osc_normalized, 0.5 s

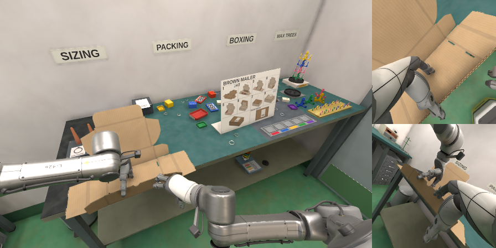R 461 -105 871, 38 18 -91, 78 47 42, 104, tips 9 -10 133, 26 113 135, 7 112 135, -11 43 71. L 579 28 860, -37 7 -93, -91 16 38, 104, tips 9 11 132, 25 -109 136, 6 -112 134, -11 -44 72. Base. Head -23 37. Camera 129 -34 1446, 74 -31 -60, -39 -92 0

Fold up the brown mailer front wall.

[0.122, -0.481, 0.181, -0.190, 0.177, 0.509, -1.00, 0.000, 0.000, 0.000, 0.000, 0.000, 0.000, -0.004, 0.018, -0.002, 0.000, 0.000, 0.000, 0.000, -0.002, 0.000, 0.000, 0.000, 0.000, -1.00, 0.000, 0.000, 0.000, 0.000, 0.000, 0.000, 0.003, 0.008, 0.006, 0.000, 0.000, 0.000, 0.000, 0.000, 0.000, 0.000, 0.000]
